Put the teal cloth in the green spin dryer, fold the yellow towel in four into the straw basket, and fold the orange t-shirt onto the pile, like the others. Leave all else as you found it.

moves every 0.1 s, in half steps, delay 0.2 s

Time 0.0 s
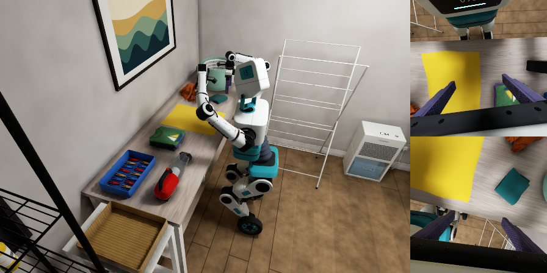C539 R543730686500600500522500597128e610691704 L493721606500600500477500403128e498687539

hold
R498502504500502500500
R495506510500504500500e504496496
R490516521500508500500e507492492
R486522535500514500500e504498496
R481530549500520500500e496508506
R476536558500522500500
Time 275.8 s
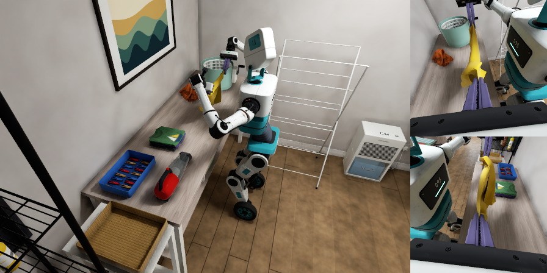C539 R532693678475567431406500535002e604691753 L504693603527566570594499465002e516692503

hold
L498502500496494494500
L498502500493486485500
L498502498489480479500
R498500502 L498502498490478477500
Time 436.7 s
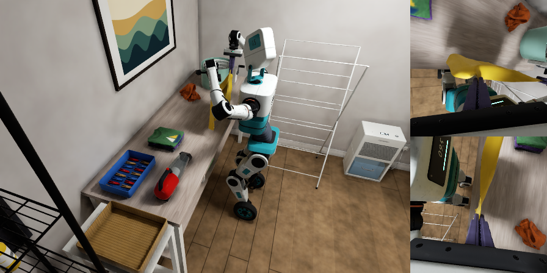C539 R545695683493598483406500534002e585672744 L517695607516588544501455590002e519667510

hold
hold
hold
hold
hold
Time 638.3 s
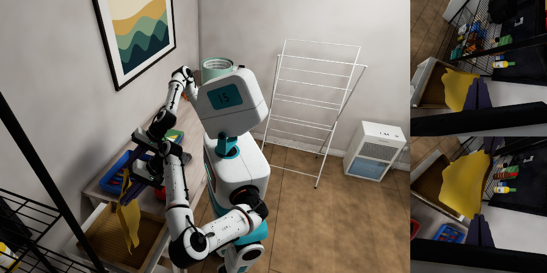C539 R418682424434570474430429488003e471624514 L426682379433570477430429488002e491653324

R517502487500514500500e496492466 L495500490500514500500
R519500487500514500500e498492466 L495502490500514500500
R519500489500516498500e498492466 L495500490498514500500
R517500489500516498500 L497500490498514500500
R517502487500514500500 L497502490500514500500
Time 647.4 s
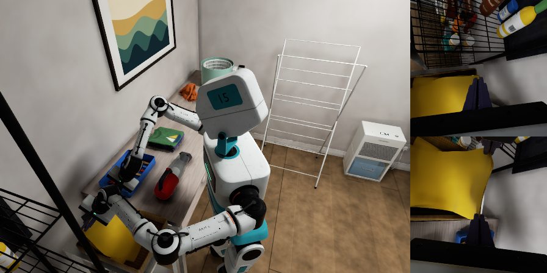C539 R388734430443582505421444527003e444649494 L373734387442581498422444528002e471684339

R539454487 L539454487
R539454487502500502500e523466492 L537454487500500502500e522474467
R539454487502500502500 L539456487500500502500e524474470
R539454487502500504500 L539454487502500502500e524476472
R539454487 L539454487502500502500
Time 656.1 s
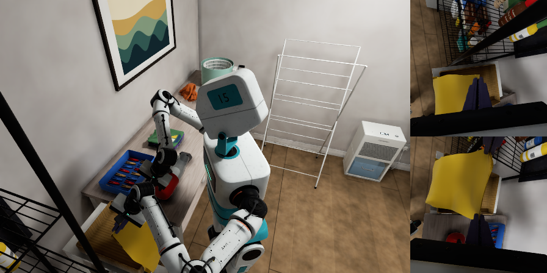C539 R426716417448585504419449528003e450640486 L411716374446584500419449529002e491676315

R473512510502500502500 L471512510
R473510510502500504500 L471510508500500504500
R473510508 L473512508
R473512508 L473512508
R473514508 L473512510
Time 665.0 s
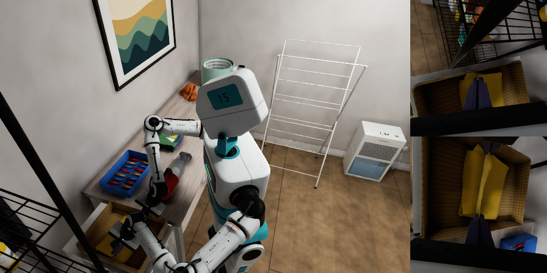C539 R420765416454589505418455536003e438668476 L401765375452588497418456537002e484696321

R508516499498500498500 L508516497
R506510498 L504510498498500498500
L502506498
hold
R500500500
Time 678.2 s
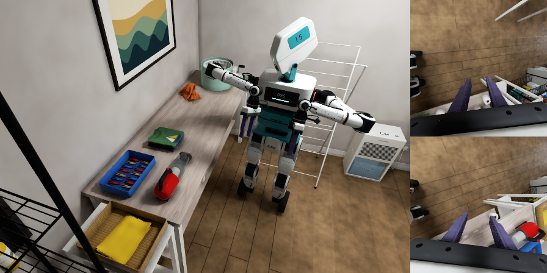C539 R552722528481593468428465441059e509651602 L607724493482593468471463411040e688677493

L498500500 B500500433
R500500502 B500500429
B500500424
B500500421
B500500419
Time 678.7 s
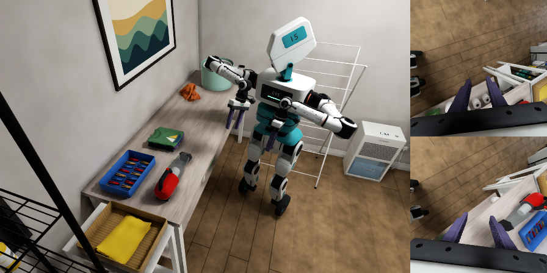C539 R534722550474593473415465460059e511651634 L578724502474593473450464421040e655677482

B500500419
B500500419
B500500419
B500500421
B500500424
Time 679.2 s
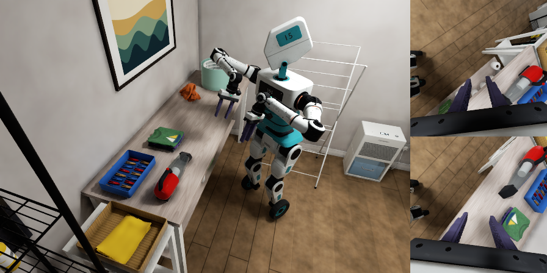C539 R520722582467593482407465488059e523651669 L548724523468593482429464440040e615677480

B500500427
B500500432
B500500437
B500500443
B500500450
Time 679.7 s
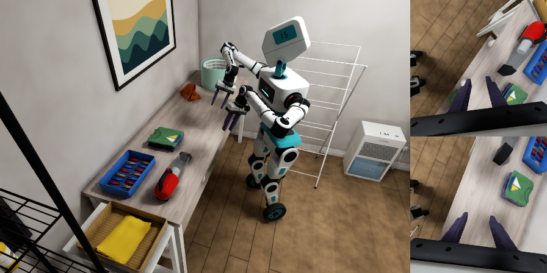C539 R517722613463593492408465514059e543651695 L527724549464593492415464462040e580677489

B500500458
R500500498 L500500498 B500500466
B500500474
B500500482
R500500498 L500500498 B500500491
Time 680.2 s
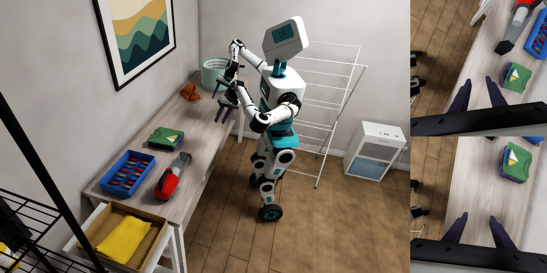C539 R519722632463593498411465529059e557651707 L518724567463593498410463477040e563677498

B503500493
B511500483
B522499467
L496502504 B532499451
R496504504 B540498440
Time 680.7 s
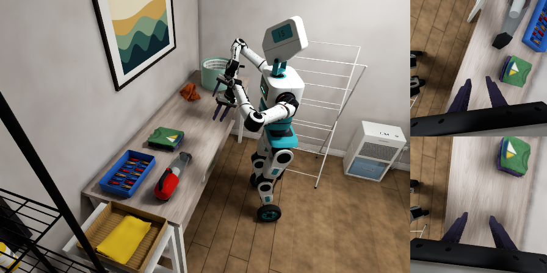C539 R518721638462593501413464534059e559651712 L514724573462593500409463482040e551677502

R498502504 B543498434
L500500502 B544497433
B541497437
B536498445
B528499457
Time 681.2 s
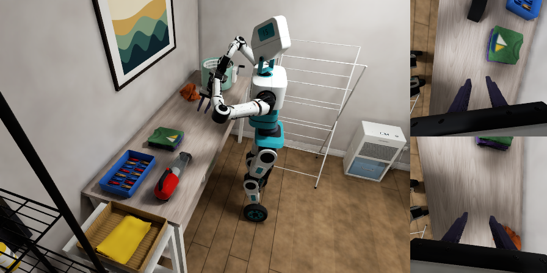C539 R504722669464593510425465555059e562652728 L483724607464593510407464506040e505677527

R502498496 B518499472
L502498496 B507500488
R502498496 L502498496
hold
hold
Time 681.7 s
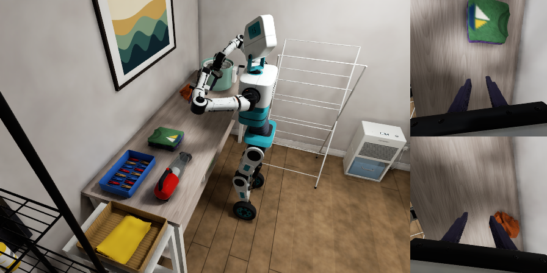C539 R501722680465593513430465562059e565651734 L475724621465593513408464515040e489677539

hold
hold
hold
R497506512498508500500
R494516524494518500500
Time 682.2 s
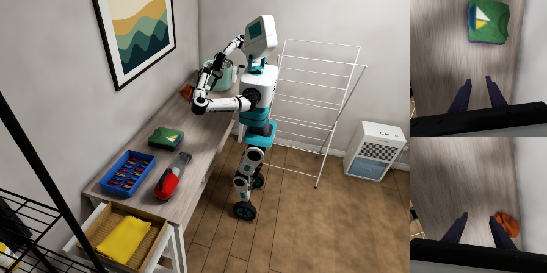C539 R501722679465593513430465562059e565651734 L475724620465593513408463514040e490677538

R494522536492524499500
R493524540490528499500
R493526542490530499500
R491528541490530499500
R491526541490530501500
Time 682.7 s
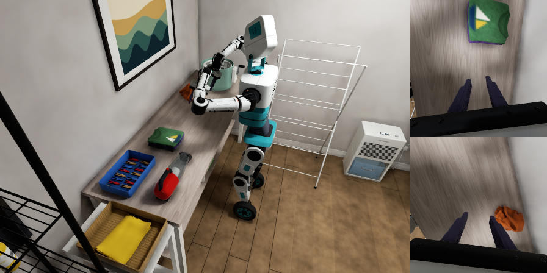C539 R500727689469594514446470579059e567656738 L475724620465593513408463514040e490677538

R493526544490530501500
R493526544492530499500
R491526541492530499500e507512509
R491526541490530499500e511508509
R491524541490530499500e511514511
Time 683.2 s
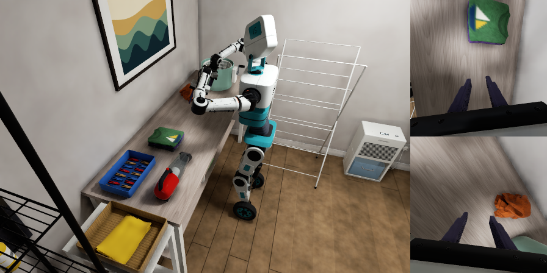C539 R498734699472595514468478592059e570661742 L475724620465593513408463514040e490677538

R493526542490530499500
R491526541490530501500
R491526541490530501500
R491526541492530499500
R491526539492530499500
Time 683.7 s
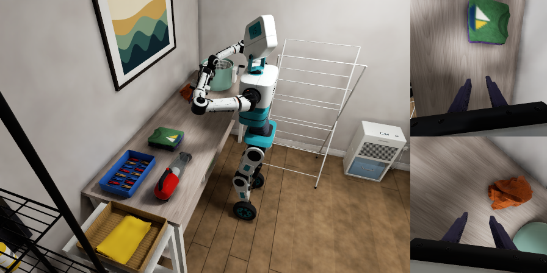C539 R495741710476596511495487599059e573666745 L475724620465593513408463514040e490677538

R491526539490532499500
R493526542490532499500
R493524542490530501500
R494522536492524501500
R492516528494518500500
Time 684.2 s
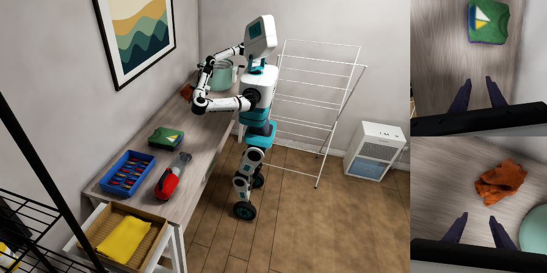C539 R493748722480598509525496597059e574671747 L475724620465593513408463514040e490677538

R495510514498512500500e500498500
hold
R500498500
hold
R498500500500500500503
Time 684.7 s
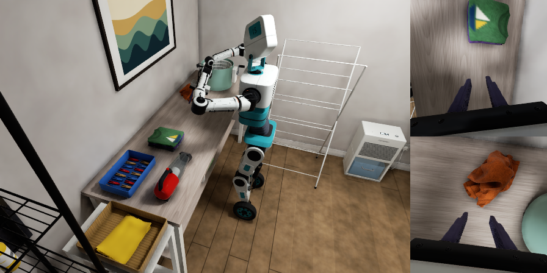C539 R492751726481598508536500593059e574672747 L475724620465593513408463514040e490677538

R490500499500498502500
R478500498500496502497
R462500497502494502500
R450500495502494504492
R446500494502494506500
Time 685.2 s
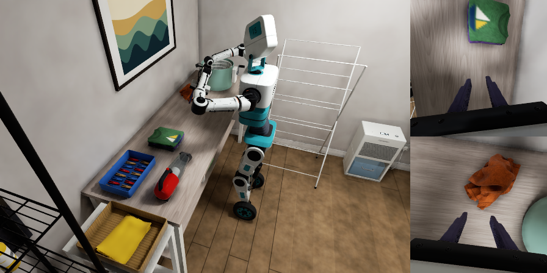C539 R487751726479598508534500594062e571672745 L475724620465593513408463514040e490677538

R446500494502492506500
R446500494502492506500
R446500494502494506495e465500478
R446500496502494506500
R446500496502492506500
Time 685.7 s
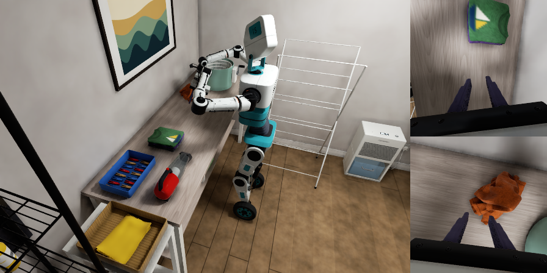C539 R473751725474596507528500596049e561674740 L475724620465593513408463514040e490677538

R448504496502494506500
R452510499502494504500
R460522503
R467534508500498502497
R471542510
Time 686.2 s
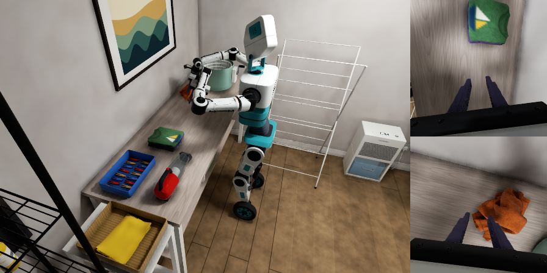C539 R459754724471595507522500598049e552678733 L475724620465593513408463514040e490677538

R473544510
R477544510
R481546513
R485548513e485524483
R489548509
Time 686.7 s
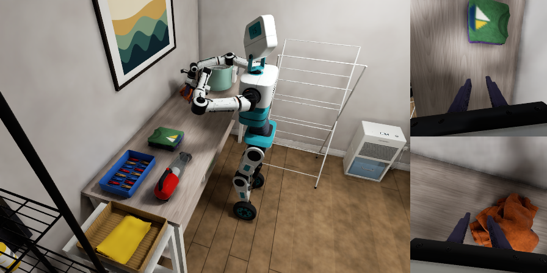C539 R453766727471595506522500598046e546686728 L475724620465593513408463514040e490677538

R491538509
R494526506
R498512504
hold
hold
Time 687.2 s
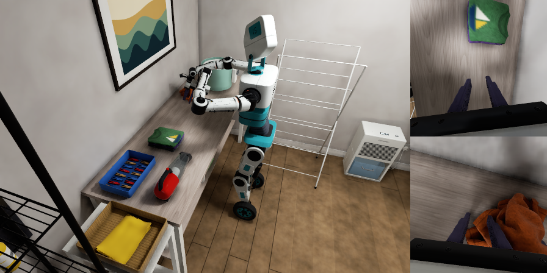C539 R451775729470595506522500598046e543691725 L475724620465593513408463514040e490677538

hold
hold
R500502500
hold
R500504500
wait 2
R500504500
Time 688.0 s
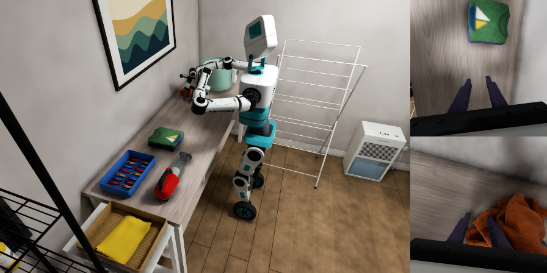C539 R451775729470595507522500598046e543691725 L475724620465593513408463514040e490677538

hold
R500504500500500500492
hold
hold
hold
R500502498500500500492
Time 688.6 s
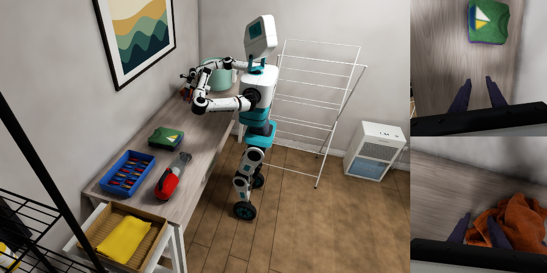C539 R451775729470595507522500598038e543692725 L475724620465593513408463514040e490677538

R500502500
R500502504498500500490
R502504506498500500490
R502504506500500500493
R502504506
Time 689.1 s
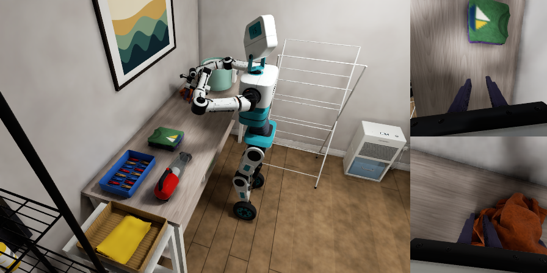C539 R451775730470595507522500598021e544692725 L475724620465593513408463514040e490677538

R502504506500500500494
R501506508
R502506506500500500495
R503506508
R503506508
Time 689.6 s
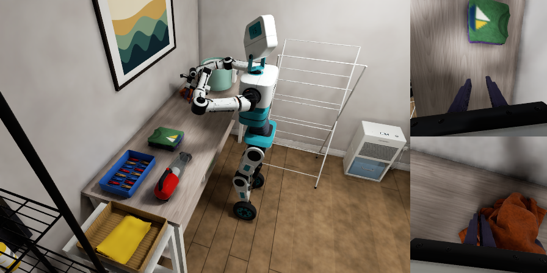C539 R451775731470595507522500598003e544692726 L475724620465593513408463514040e490677538

R503506508
R503506508
R501506508
hold
R502506502
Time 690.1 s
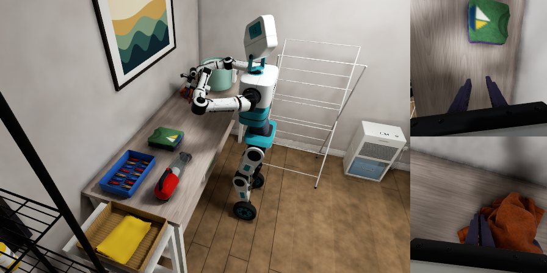C539 R451775733470595507522500598003e544692726 L475724620465593513408463514040e490677538

hold
hold
R502500500 L500500500502500500500
R504492498498498500500 L498502498504500498504
R508478495498494502500 L498502496506502496500
R509464491498490504500 L501502492510502497500
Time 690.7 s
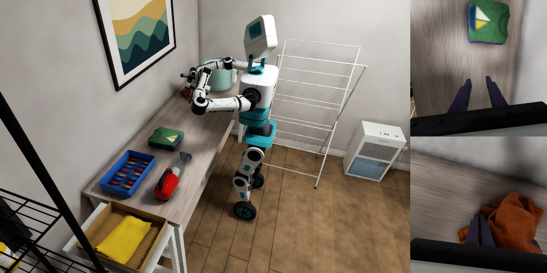C539 R452775733470595507522500598003e545692727 L475724620465593514408463514040e490677537

R511450487498488504500 L501502490514502495500
R515442483498486504500 L499504488515502493500
R515436483496486504500 L497504488517502493500
R515436483496486504500e530468524 L499504488517502493500
R517436483496484504500e531466522 L499502488519504493500
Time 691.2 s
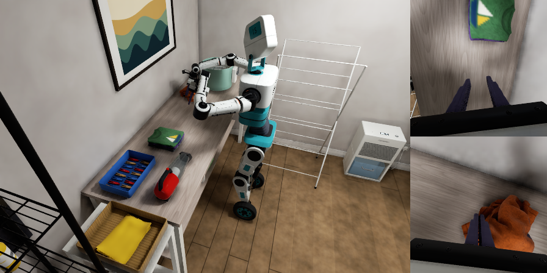C539 R455763729466594502512502599003e552685735 L475725617470592525407466512044e495682526

R517438481496484506500 L499504488519504491500
R515438481498484506500 L499504488517502491500
R515440479498484504500 L499502488517502493505
R516440475496482504500 L501504488517502493500
R516442469496482506500 L501504490517502493500
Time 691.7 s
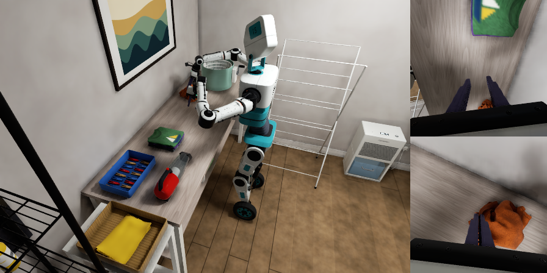C539 R460744724461592493496505600003e560677740 L475726614478588542404472509044e503686514

R514444467495480508500 L501502492514502495497
R514446465496478506500e520482507 L501502492514502495500
R515448463496478506500e516482505 L500502494515502493500
R515446461496480506500e514486505 L501504492515502493500
R517446461495480508500e516488507 L501502492514502495500
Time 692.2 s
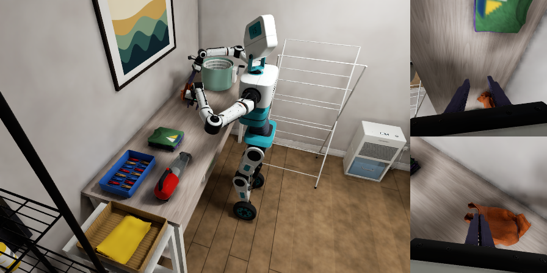C539 R463730716458589483478508597003e566673743 L475726611483583553403476507046e510688506

R517446461493478508500 L503502492514502495500
R517448461494478506500 L502502494515502493500
R515448461496478506500 L500502494517502493503
R515446461495478508500 L501504492515502493500
R517446461495478508500 L501502490514502495500
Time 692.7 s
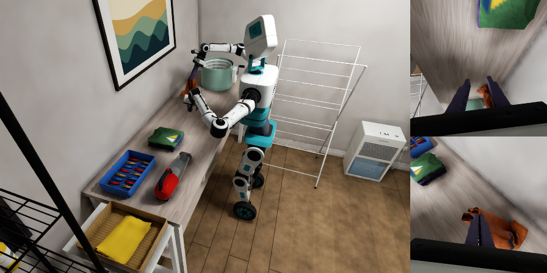C539 R468716705457585471459510591003e569670744 L475727610489576565402481506046e518689500

R519448461496478506500 L503502492514502495500
R517446461496478506500e502484496 L501502492515502493500
R517446459495478508500 L501502492515502493500
R517448459495480508500 L501502492514502495500
R519450457495480508500 L502502494514502495500
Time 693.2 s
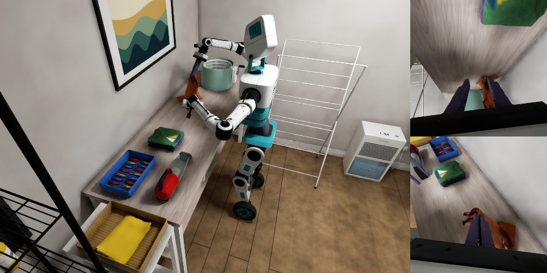C539 R472701695458581459441510580003e569667743 L475728607495566575401486506049e524689496

R521450455495478508500 L502502494515502493500
R523454454496478506500 L502502496514502495504
R523456452496478506500 L502502496514502495500
R524456450496478506500 L502502496514502495500
R524456450495480508500e495486492 L502502496512502495500
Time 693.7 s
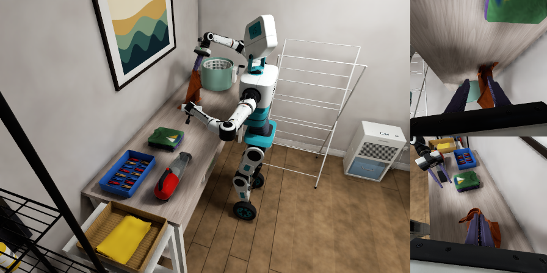C539 R478687683462577448426508567003e568665742 L476728606500556583401490506049e527689494

R523456452495480508500e495484492 L502502494513502493497
R526454450495478508500e491486489 L504500494515502493500
R526456450496478506500 L504502496514502495500
R524458450496480506500 L502504496512502495500
R523456452495480508500 L502502496512502495500
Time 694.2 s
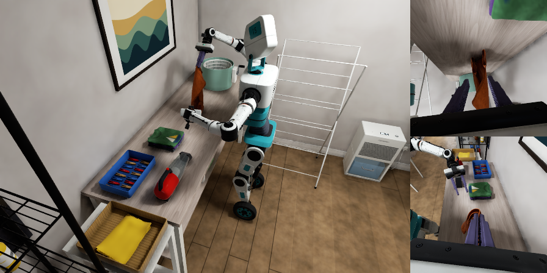C539 R485675669468572439414505551003e565661739 L477728605504544590400495507050e529689494

R523456454493480508500 L502500496514502495500
R521464459496482506500 L502500496512502495500
R516472467498486504500 L500502496508502497500
R512480479498490504500 L500502498506502498500
R507486486498494502500 L502500498504500498500
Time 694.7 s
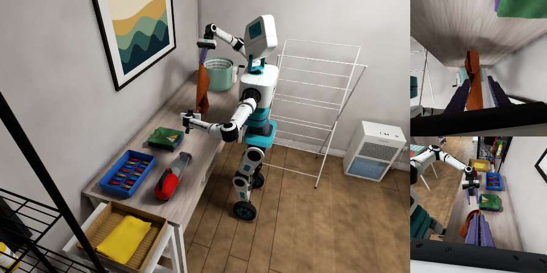C539 R491664656476568431406501534003e561659735 L477729603508533594400499509050e529689494

R504494494
L500500500
hold
hold
hold
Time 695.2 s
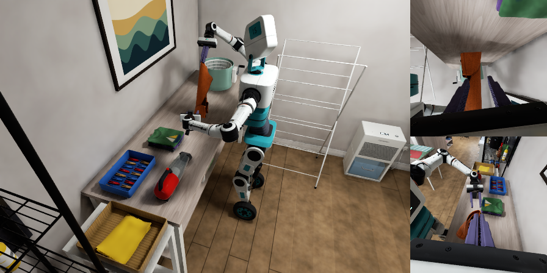C539 R492662654477567430405500531003e561658734 L477729603508531595400500509050e529690494

hold
hold
hold
hold
hold
